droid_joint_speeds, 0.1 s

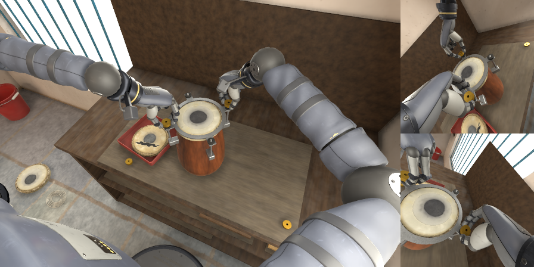R joints 84 33 -80 85 87 -59 -4, 612 -64 297, 0 0 -100, 57 82 0, 19, tips 16 31 124, 24 63 125, 6 66 125, -9 40 61, -21 40 55. L joints 104 45 -106 126 64 -56 56, 465 79 297, 0 0 -100, -82 57 0, 20, tips 16 -31 124, 24 -66 125, 6 -65 125, -10 -40 60, -21 -39 54. Torso joints 751. Base. Camera 143 -209 789, 53 29 -80, 43 -90 -4

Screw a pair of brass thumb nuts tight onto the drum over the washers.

[-0.03, -0.05, -0.01, 0.43, -1.21, -0.38, 2.08, 0.96, 0.000, 0.000, 0.000, 0.000, 0.000, 0.000, 0.000, 0.000, 0.000, 0.000, 0.000, 0.000, 0.000, 0.001, -0.009, -0.02, 0.12, -0.05, -0.38, 1.33, 0.57, -2.40, 0.95, 0.000, -0.011, -0.010, 0.000, 0.011, -0.006, 0.000, 0.000, 0.000, 0.000, 0.000, 0.000, -0.003, -0.009, -0.013, 0.005, 0.000, 0.000, 0.00]
